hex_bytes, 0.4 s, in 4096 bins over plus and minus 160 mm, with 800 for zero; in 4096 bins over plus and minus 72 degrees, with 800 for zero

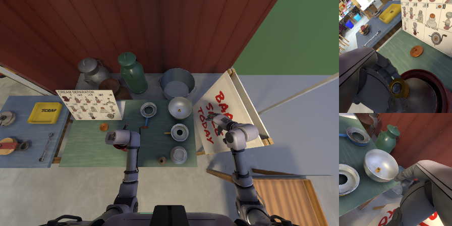R 280 702 184, 0 100 0, -50 0 87, 96, tips 15 -12 123, 26 105 124, 5 106 125, -16 106 122, -40 102 103. L -347 774 124, 0 100 -1, 99 0 -14, 33, tips 16 -23 124, 23 -72 125, 5 -70 125, -11 -40 61, -27 -38 56. Base. Head 0 69. Camera 987, 0 93 36, 100 0 0

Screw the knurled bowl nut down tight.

8008008008008008000008008008008008008008008008008008008008008008008048028047FD803D06D0C8057BA7E08008237F680081E7EC7FF7F97DB7FF7F27E1800800800800800
